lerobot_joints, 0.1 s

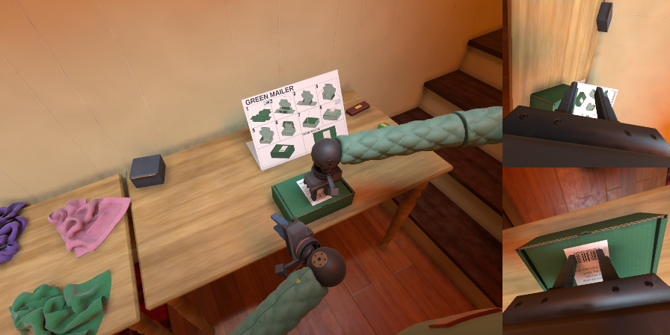R joints 58 50 -84 118 61 -82 70, 615 -191 867, 3 0 -100, 1 100 0, 39. L joints 17 25 -68 129 -44 -95 -23, 546 6 937, 93 16 -34, 35 -1 94, 33. Torso joints 800. Base. Camera 165 169 1659, 64 -19 -75, -40 -91 -11
{"right_j1.pos": 58.4, "right_j2.pos": 50.4, "right_j3.pos": -84.5, "right_j4.pos": 118.2, "right_j5.pos": 61.1, "right_j6.pos": -82.3, "right_j7.pos": 69.6, "right_grip.pos": 35, "left_j1.pos": 17.2, "left_j2.pos": 25.2, "left_j3.pos": -68.5, "left_j4.pos": 129.3, "left_j5.pos": -44.1, "left_j6.pos": -94.8, "left_j7.pos": -22.9, "left_grip.pos": 30, "t1.pos": 800.3, "forward.pos": 0.0, "left.pos": 0.0, "turn_left.pos": 0.0}

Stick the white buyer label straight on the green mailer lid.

{"right_j1.pos": 58.2, "right_j2.pos": 50.2, "right_j3.pos": -84.6, "right_j4.pos": 117.9, "right_j5.pos": 61.0, "right_j6.pos": -82.0, "right_j7.pos": 69.5, "right_grip.pos": 35, "left_j1.pos": 17.3, "left_j2.pos": 25.1, "left_j3.pos": -68.5, "left_j4.pos": 129.2, "left_j5.pos": -44.0, "left_j6.pos": -94.8, "left_j7.pos": -23.0, "left_grip.pos": 30, "t1.pos": 799.6, "forward.pos": 0.0, "left.pos": 0.0, "turn_left.pos": 0.0}
